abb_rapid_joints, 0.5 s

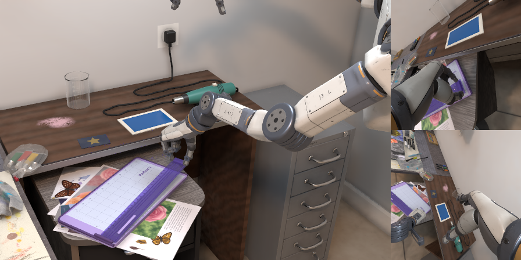R joints 91 35 -61 98 -118 99 -127, 510 -115 458, 0 0 -100, 100 0 0, 96, tips 15 -12 123, 21 106 124, 4 106 125, -13 107 122, -28 104 102. L joints 42 -2 -60 52 10 -50 43, 532 -48 62, 1 1 -100, -97 23 0, 16, tips 15 -24 124, 15 -65 125, 6 -45 63, -10 -42 56, -22 -42 51. Torso joints 585. Camera 211 1093 827, 20 -84 -50, -97 -26 4
T_ROB_R: MoveAbsJ [90.6,35.3,-61.3,98.5,-118.2,99.0,-126.6], vmax, fine, tool0;
T_ROB_R: g_MoveTo 96.0;
T_ROB_R: Set_thumb [14.9,-12.0,123.1];
T_ROB_R: Set_index [21.1,105.6,124.2];
T_ROB_R: Set_middle [3.9,106.3,125.3];
T_ROB_R: Set_ring [-12.6,106.7,121.6];
T_ROB_R: Set_little [-28.2,104.3,102.2];
T_ROB_L: MoveAbsJ [41.8,-1.7,-60.0,51.7,9.6,-49.7,43.2], vmax, fine, tool0;
T_ROB_L: g_MoveTo 16.4;
T_ROB_L: Set_thumb [15.2,-23.6,124.3];
T_ROB_L: Set_index [14.9,-65.1,125.3];
T_ROB_L: Set_middle [6.2,-44.8,63.1];
T_ROB_L: Set_ring [-10.0,-42.5,56.0];
T_ROB_L: Set_little [-21.8,-42.0,51.0];
Set_torso [584.9];

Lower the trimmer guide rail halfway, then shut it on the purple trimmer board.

T_ROB_L: MoveAbsJ [44.5,-4.0,-67.8,42.0,12.6,-42.5,48.1], vmax, fine, tool0;
T_ROB_L: g_MoveTo 1.1;
T_ROB_L: Set_thumb [15.4,-41.7,119.3];
T_ROB_L: Set_index [17.9,-47.3,119.4];
T_ROB_L: Set_middle [6.2,-44.9,63.0];
T_ROB_L: Set_ring [-10.1,-42.0,56.5];
T_ROB_L: Set_little [-21.5,-42.0,51.0];
